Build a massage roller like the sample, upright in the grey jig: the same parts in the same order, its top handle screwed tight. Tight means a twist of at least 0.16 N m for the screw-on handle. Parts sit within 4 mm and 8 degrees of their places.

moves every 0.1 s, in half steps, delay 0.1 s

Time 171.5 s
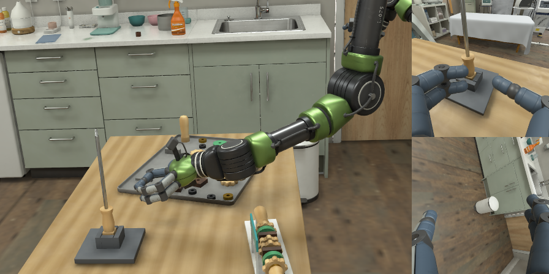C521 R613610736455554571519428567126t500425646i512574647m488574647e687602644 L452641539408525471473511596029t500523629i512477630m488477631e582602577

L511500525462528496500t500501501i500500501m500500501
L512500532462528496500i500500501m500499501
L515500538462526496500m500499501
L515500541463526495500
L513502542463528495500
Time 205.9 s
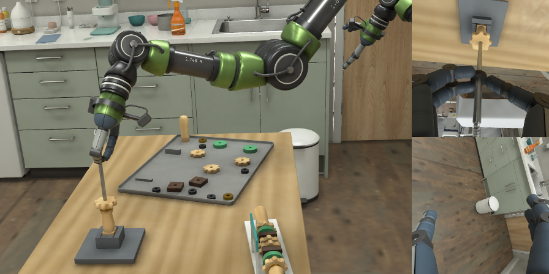C521 R613610736455554571519428567126t500425646i512574647m488574647e687602644 L436618526465594503492500400012t500515629i512485631m488486631e536580566

L504594499502500520500
L503590500
L503572500t500499499
L503544500i500501500m500501500
L503520500t500501500i500499500m500499500
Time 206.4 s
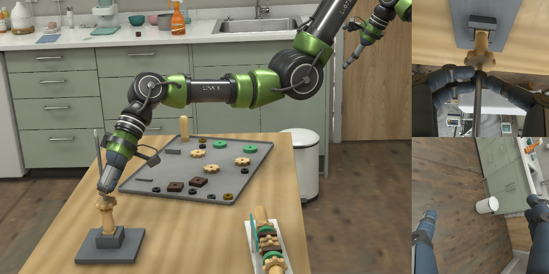C521 R613610736455554571519428567126t500425646i512574647m488574647e687602644 L436636526455589504492500400012t500515629i512484631m488486631e545587568

L503506500t500502500i500498500m500497500
Lt500504501i500496500m500496500
Lt500505500i500496500m500495500
Lt500503500i500496500
Li500496500
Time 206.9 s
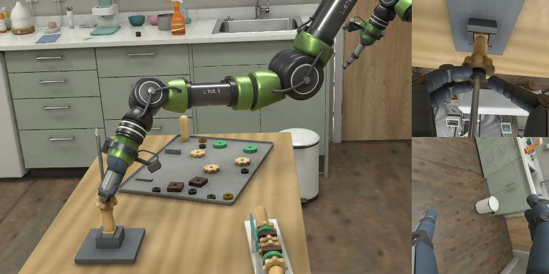C521 R613610736455554571519428567126t500425646i512574647m488574647e687602644 L436638526455589504492500400021t500519629i512481631m488482631e545587568

hold
hold
L503496500
L504494502
Li500500501
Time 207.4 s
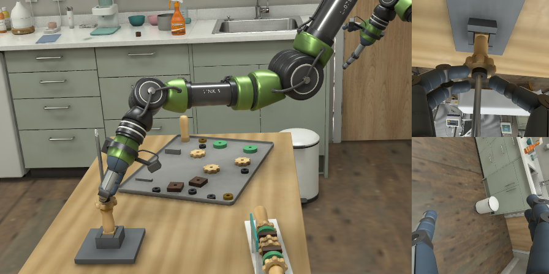C521 R613610736455554571519428567126t500425646i512574647m488574647e687602644 L436638526455589504492500400023t500520629i512478631m488480631e545587568

Lt500501500i500501500
Li500502500
Lt500501501
hold
L514492498
L533482498
L556478503
